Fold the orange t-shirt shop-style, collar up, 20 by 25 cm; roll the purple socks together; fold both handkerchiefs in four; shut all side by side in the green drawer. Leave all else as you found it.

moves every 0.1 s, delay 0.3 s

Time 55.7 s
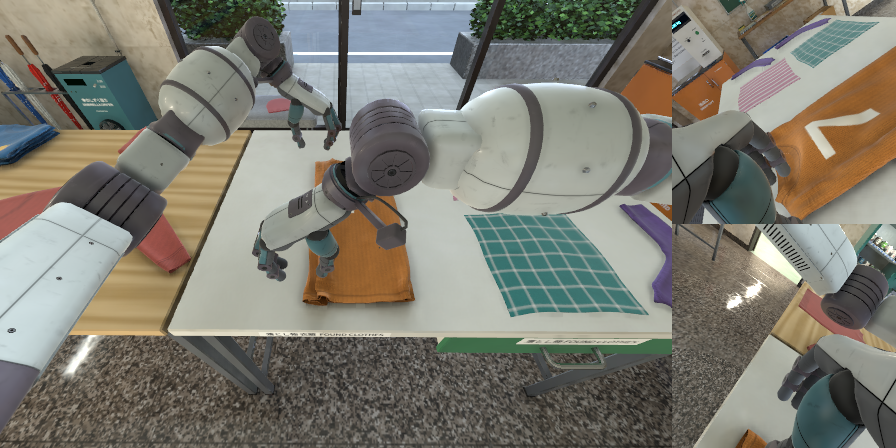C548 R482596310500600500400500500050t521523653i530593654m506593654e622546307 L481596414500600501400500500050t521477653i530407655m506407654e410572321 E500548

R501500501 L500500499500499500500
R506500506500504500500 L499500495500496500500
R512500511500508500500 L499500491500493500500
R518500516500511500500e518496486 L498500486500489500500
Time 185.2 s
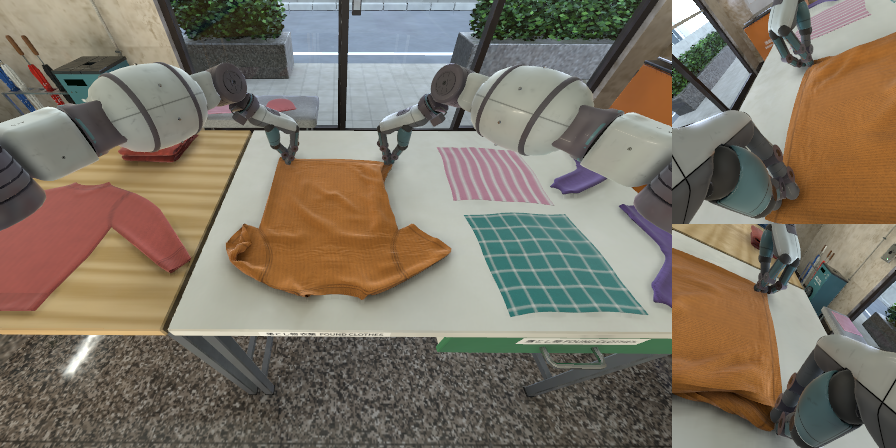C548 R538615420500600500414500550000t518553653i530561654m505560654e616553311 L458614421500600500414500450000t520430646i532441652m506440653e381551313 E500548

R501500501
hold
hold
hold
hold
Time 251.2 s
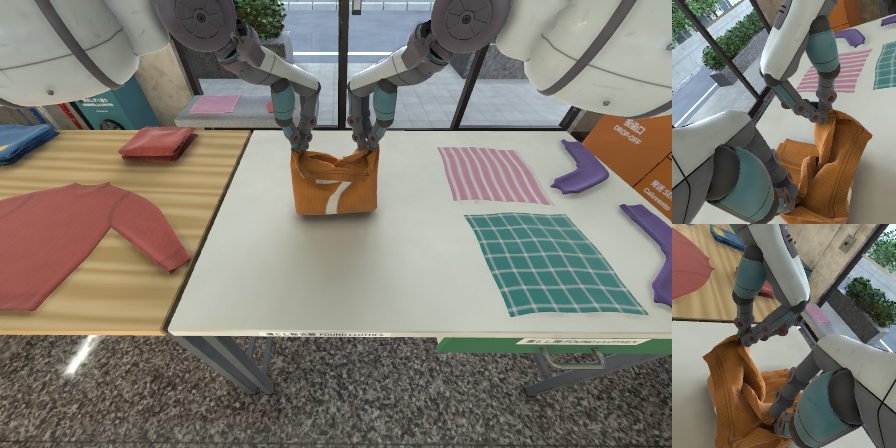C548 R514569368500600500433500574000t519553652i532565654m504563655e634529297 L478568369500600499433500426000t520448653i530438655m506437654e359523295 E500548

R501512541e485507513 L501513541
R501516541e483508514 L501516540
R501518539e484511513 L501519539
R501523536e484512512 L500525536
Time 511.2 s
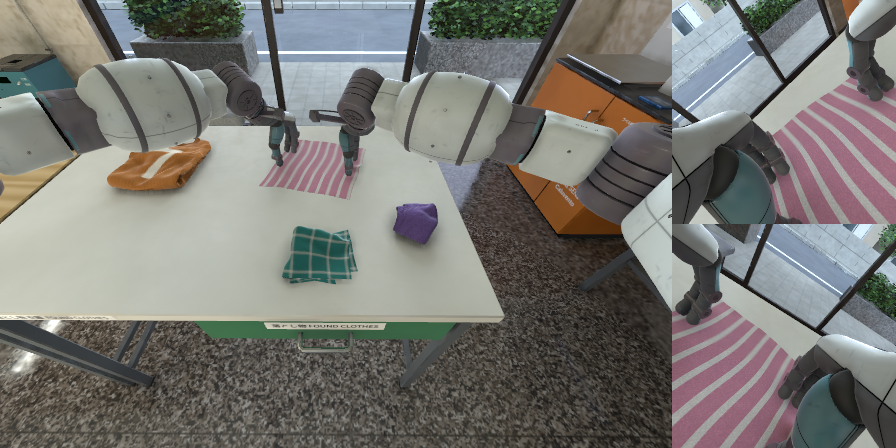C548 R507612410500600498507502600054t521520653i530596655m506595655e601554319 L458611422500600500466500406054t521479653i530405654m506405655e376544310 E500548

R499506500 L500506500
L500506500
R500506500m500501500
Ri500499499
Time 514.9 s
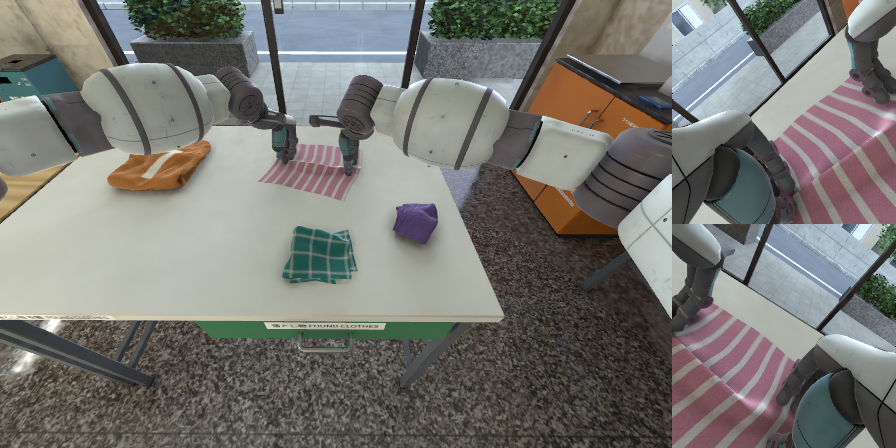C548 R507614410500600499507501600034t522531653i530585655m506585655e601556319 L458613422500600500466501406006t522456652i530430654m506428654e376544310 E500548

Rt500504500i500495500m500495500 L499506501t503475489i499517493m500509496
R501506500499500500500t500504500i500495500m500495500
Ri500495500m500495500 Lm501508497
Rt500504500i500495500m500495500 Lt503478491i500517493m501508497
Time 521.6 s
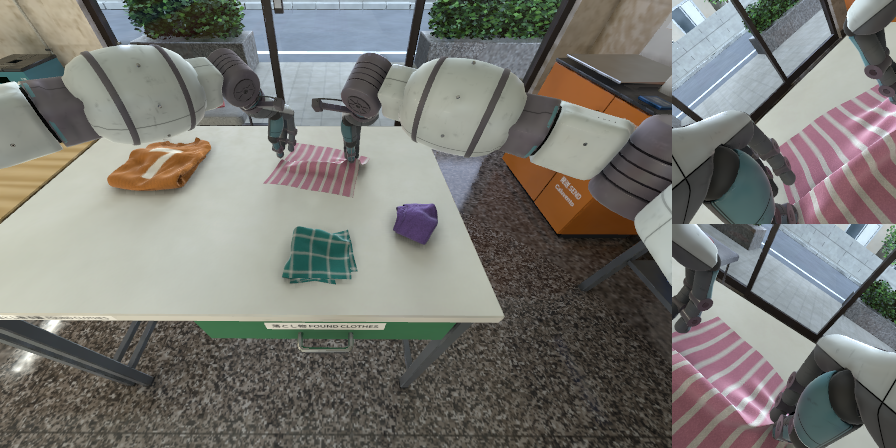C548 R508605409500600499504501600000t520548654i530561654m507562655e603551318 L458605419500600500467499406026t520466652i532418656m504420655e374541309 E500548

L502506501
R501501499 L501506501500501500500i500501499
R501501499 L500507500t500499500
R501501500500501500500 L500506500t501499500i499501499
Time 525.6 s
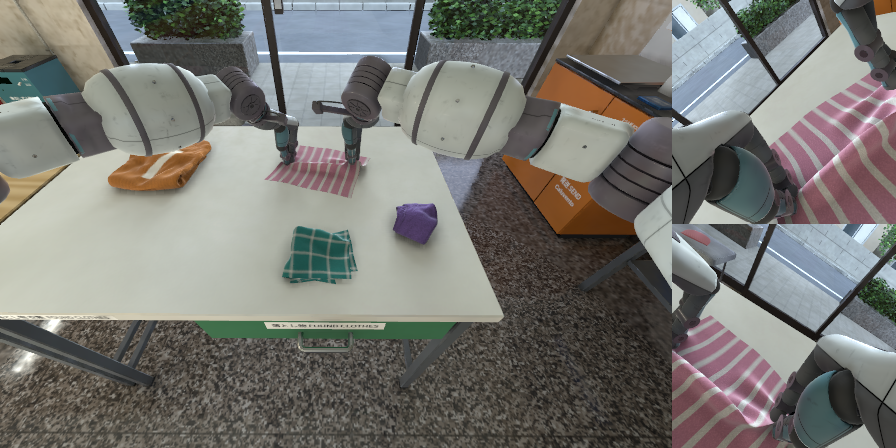C548 R508606409500600499505501600000t520548654i530561654m507562655e604552318 L460613421500600500462500407000t521452655i530438655m506439655e376545311 E500548

Lm501508495
hold
hold
hold
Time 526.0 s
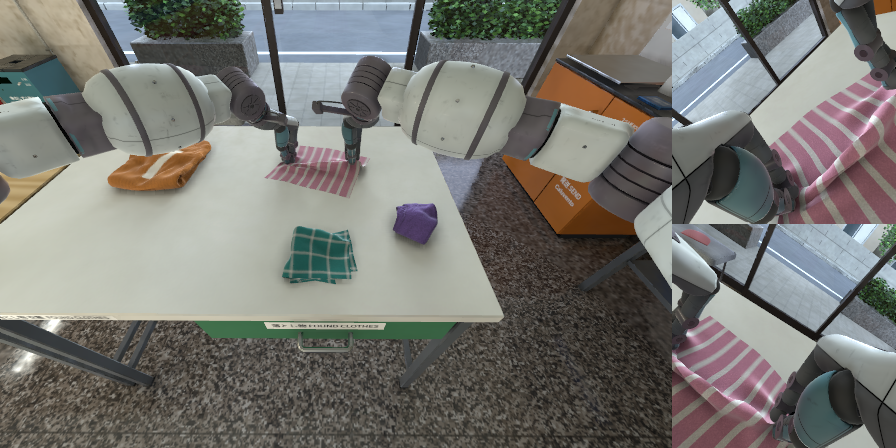C548 R508606409500600499505501600000t520548654i530561654m507562655e604552318 L460613420500600500462500407000t520449653i531440654m507442653e376545310 E500548

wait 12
L499504500
L499501499
L499498499500499500500
R500499500 L499494499e498494499
L499491498500499500500e497492498
L499489498500499500500
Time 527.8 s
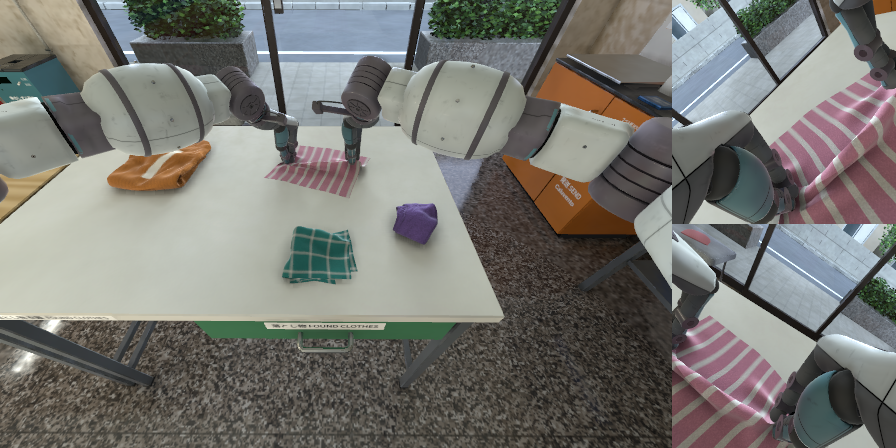C548 R508606409500600499505501600000t520548654i530561654m507562655e604552318 L460613420500600500463500407000t520448653i531439654m507442653e376545310 E500548

R500499500 L499490498
L500491498500499500500
L499492498
R500499500 L499491498500499500500t501500500i499497500m499494501
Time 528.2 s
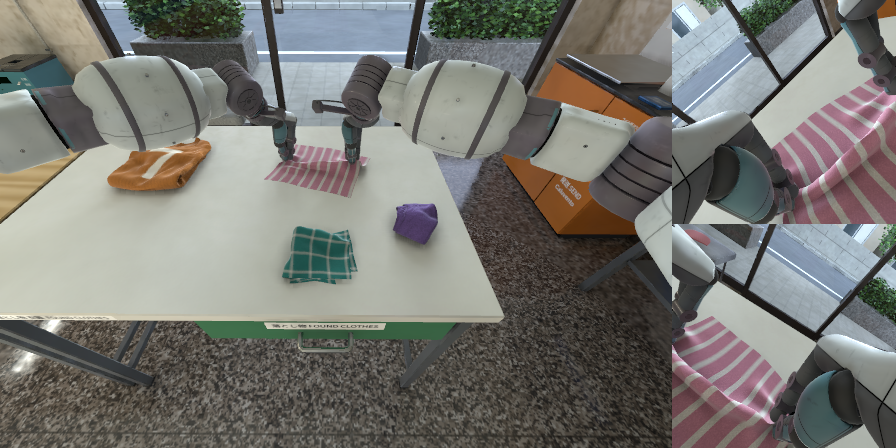C548 R508606409500600499505501600000t520548654i530561654m507562655e604552318 L459609419500600500464500407000t520448653i531439654m507442653e375543310 E500548

L499493499
L500495499
Lt502491497i499506498m499500500
L500499500t502489496i499508497m500502499
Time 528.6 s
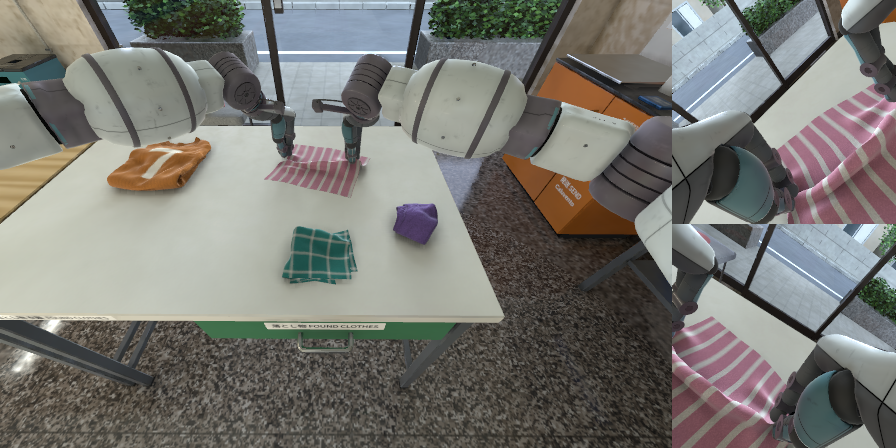C548 R508605409500600499505501600000t520548654i530561654m507562655e604552318 L459605418500600500465500406000t521448653i530436655m507440653e374541309 E500548

Lt502494498i500505498m500501500
Lt501499499i500501499m500499500
hold
hold
Lt501497499
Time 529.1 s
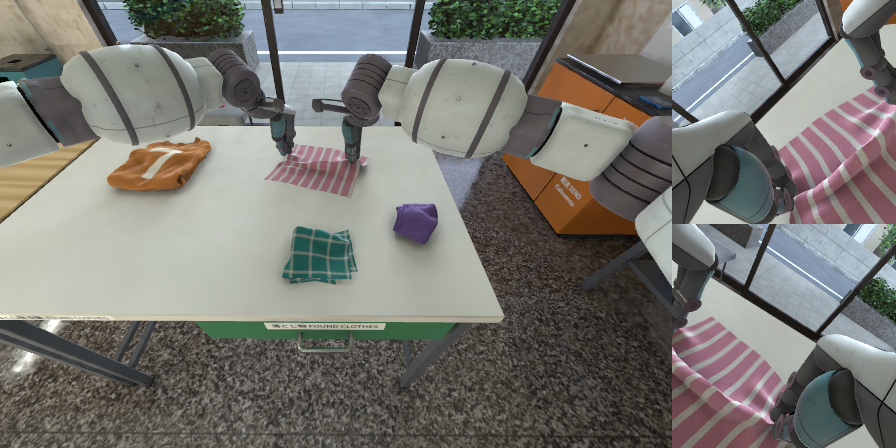C548 R508605409500600499505501600000t520548654i530561654m507562655e604552318 L459605418500600500465500406000t520448653i530435655m506437654e374541309 E500548

L499500499501500499500t501499500i500501500
L498500497503500499500t501505501i500495501m500493501
L497501493506500498500t501514500i500488500m500486501
L497501491508499497500t501516500i500485501m500485500
L496501489510500496500i500489500m500490500
L496502489510500496500e479508481
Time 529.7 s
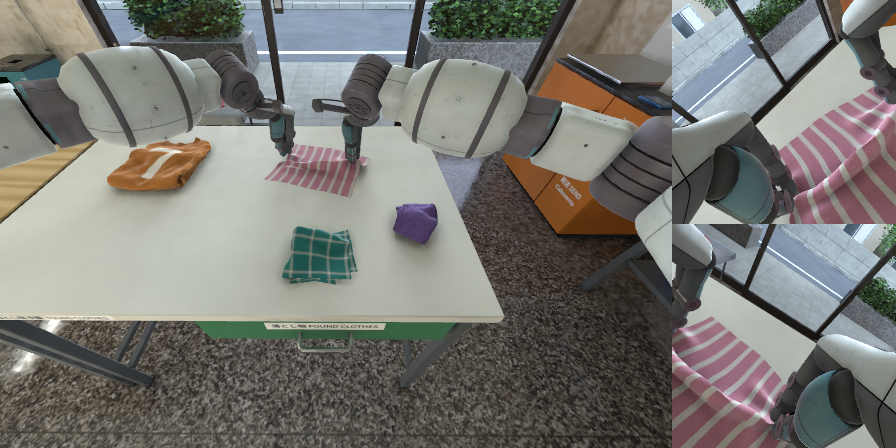C548 R508605409500600499505501600000t520548654i530561654m507562655e604552318 L459605418501600502465502406000t520449653i530434655m505435654e372541307 E500548

L495503489509500496500e482508483
L496505490507500497500t501500500m500499500e486509486
L497507491504500498500e490507490
L498508493
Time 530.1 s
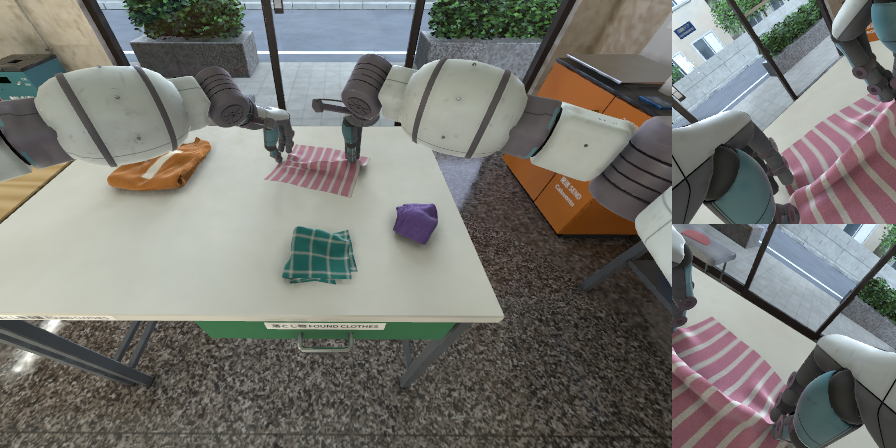C548 R509605409500600499505501600000t520548654i530561654m507562655e604552318 L457605414505599516466517407024t521465653i530420655m505421654e364544301 E500548

L499509495
L498510497
L499510498
L500509499
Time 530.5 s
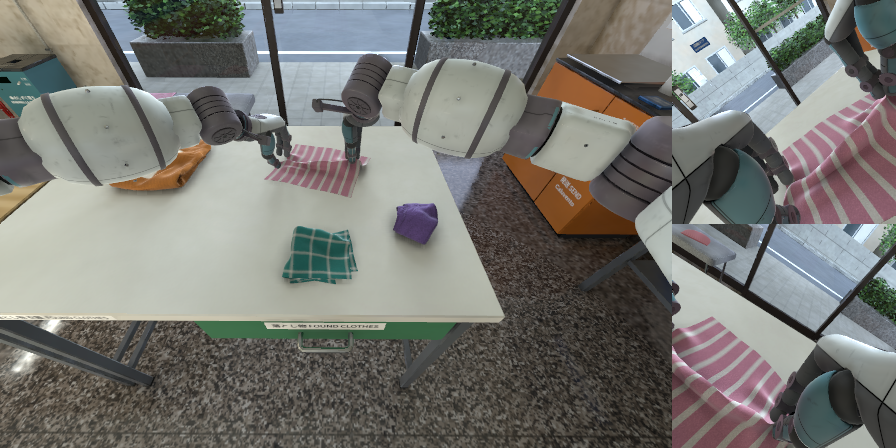C548 R509605409500600499505501600000t520548654i530561654m507562655e604552318 L456607411508597523467524409025t521465653i530419655m505420654e360547296 E500548

L500507500
L500506500
L500505500
L500505500t500500501
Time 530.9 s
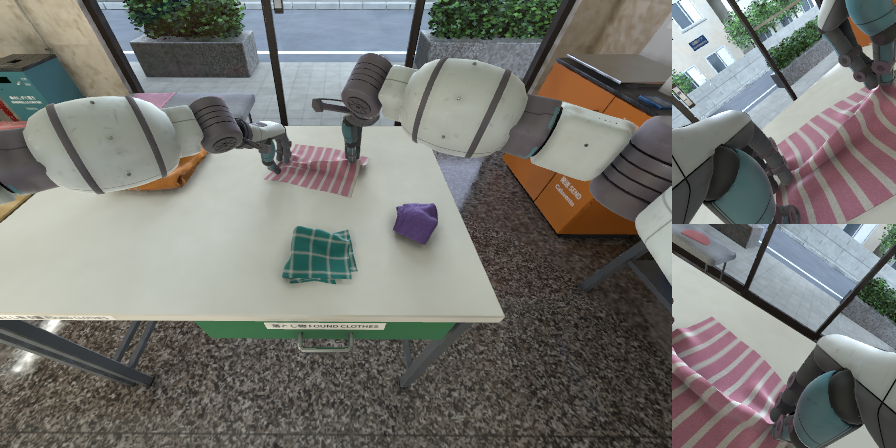C548 R509605409500600499505501600000t520548654i530561654m507562655e604552318 L456611410508597522467524409025t522465653i530419655m505420654e359549295 E500548

Lt500501501
hold
hold
L499506499t500502501
L498506497
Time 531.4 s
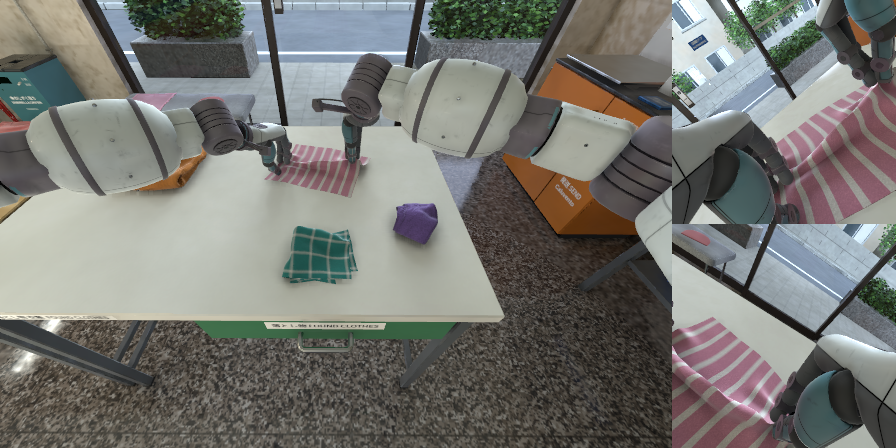C548 R508605409500600499505501600000t520548654i530561654m507562655e604552318 L456612410508597522467524409023t521463653i530419655m505420654e359550296 E500548

L498505496500499500500
L498505495500498500500t500505501
L498505493500498500500t500507501
L498504492500498500500t500508501
L497504492500498500500t500510502
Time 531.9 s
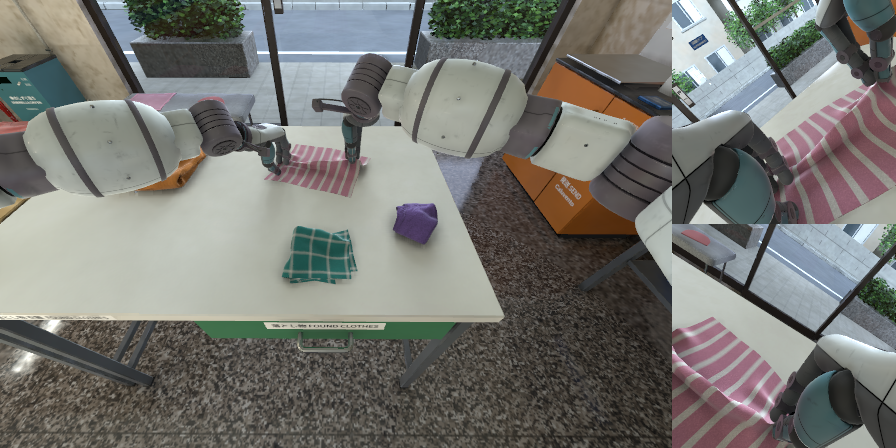C548 R508605409500600499505501600000t520548654i530561654m507562655e604552318 L455612409508597522467524409020t521460653i530419655m505420654e359550295 E500548

L498504492500498500500t500510502
L498504493500498500500t500510502
L497505493500498501500t500510502
L497505492500498501500e497499497
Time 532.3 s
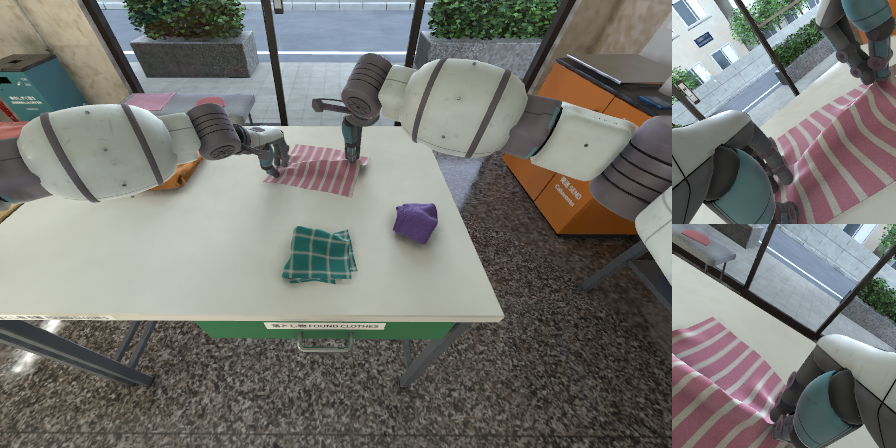C548 R508605409500600499505501600000t520548654i530561654m507562655e604552318 L454612406508597523470524408021t522461652i530419655m505420654e357551293 E500548

L497505492500498500500t499510502
L497505493499498500500t499510502
L498506493t499510502
L498506493500499500500
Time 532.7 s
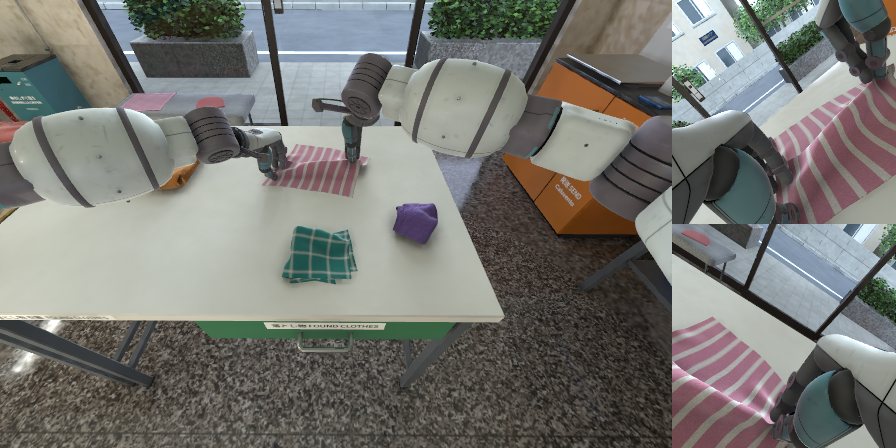C548 R508605409500600499505501600000t520548654i530561654m507562655e604552318 L454611403507597524473525407022t522462653i530419655m505420654e355551291 E500548

L498506494500498500500
L498506495
L498506496t499510501
L498506497
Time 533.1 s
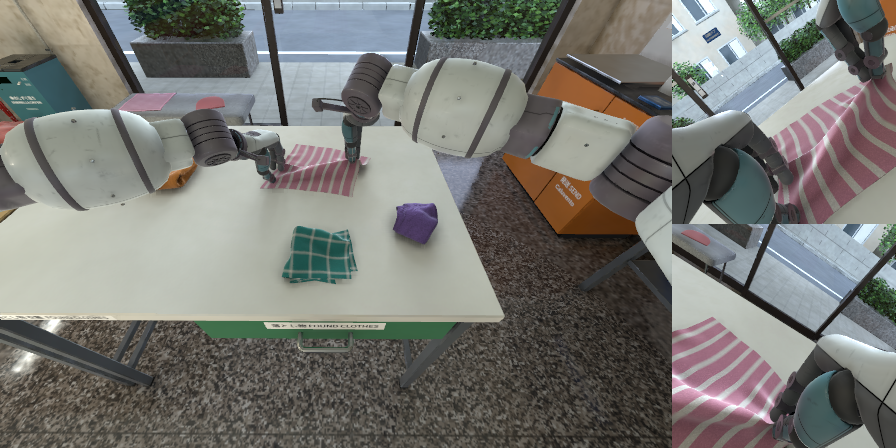C548 R508605409500600499505501600000t520548654i530561654m507562655e604552318 L453611400507597523475524406023t521463653i530419655m505420654e354551290 E500548

hold
hold
hold
L500502500t499511501i500499499m500499500
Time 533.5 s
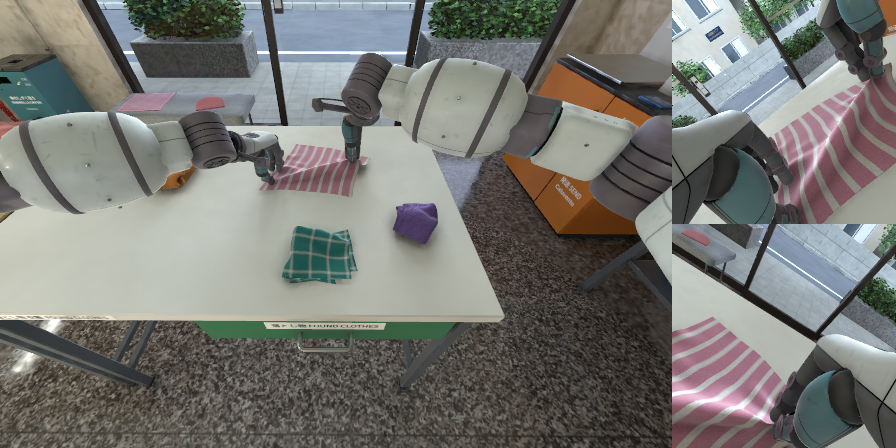C548 R508605409500600499505501600000t520548654i530561654m507562655e604552318 L452611399506597523476524406024t521464653i530419655m505420654e353551289 E500548

R500501500 L500498500t499515501i500495499m500495500
R500502500 L500494501t500517501i500492500m500492500
R500503500 L501489503t500513500
L503488506499501501500t500501499i500497500
R500502500 L506490510497502501500t500492499
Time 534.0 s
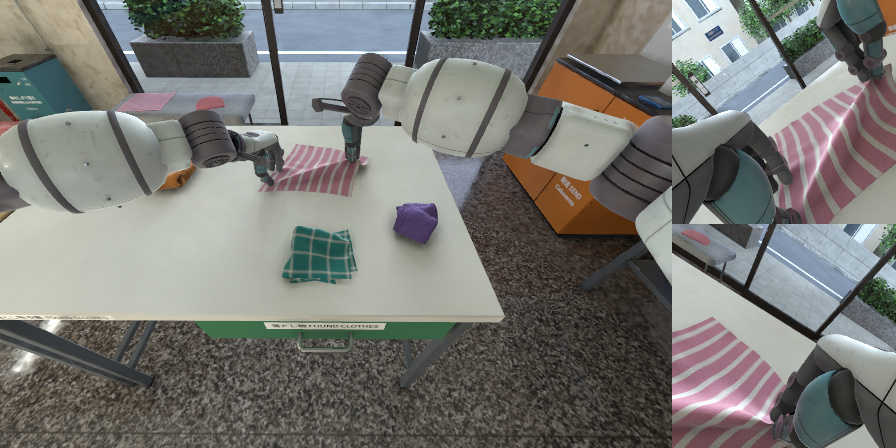C548 R508605409500600499505501600000t520548654i530561654m507562655e604552318 L452611398506597523476524406033t521471654i530418654m505418654e353550289 E500548

R500503500 L507494513496502501500t500490499
R500504500 L509498514495503502500e514489516
R500503499 L509499514494504502500
R500502499 L509498514495504502500
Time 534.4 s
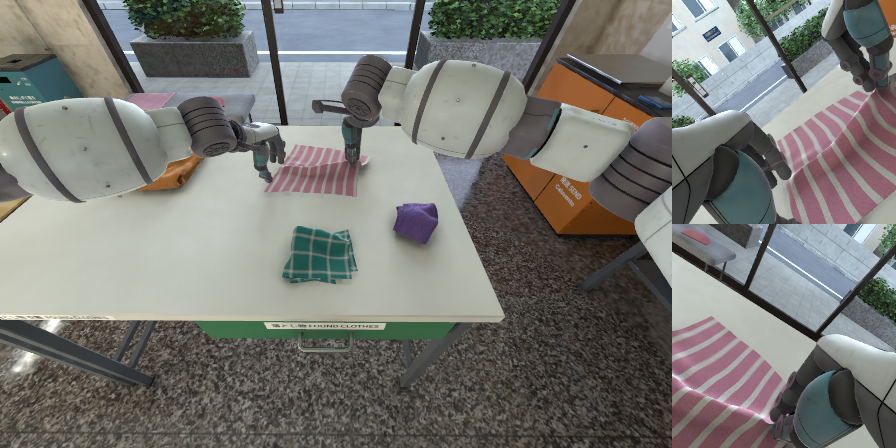C548 R508606409500600499505501600000t520548654i530561654m507562655e604552318 L454606401506598521475522406047t521479653i530412654m505412654e355548291 E500548

R500503499 L508500514495503502500
R500502500 L509500514495503502500
R500502500 L508502515495503502500
R500503500 L508503514495503501500
